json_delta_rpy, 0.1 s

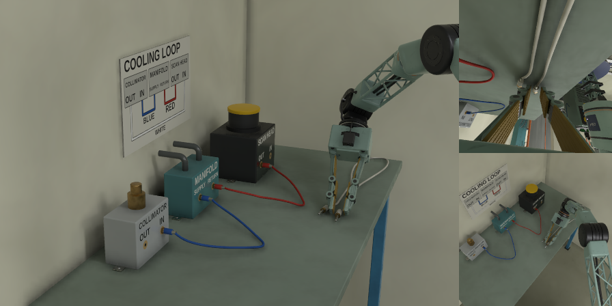R 715 -518 30, -4 73 -68, -100 -6 0, 28. Base. Camera 357 1280 787, 34 -88 -32, -93 -36 1

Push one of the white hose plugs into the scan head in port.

{"arm": {"grip": 0.00}}
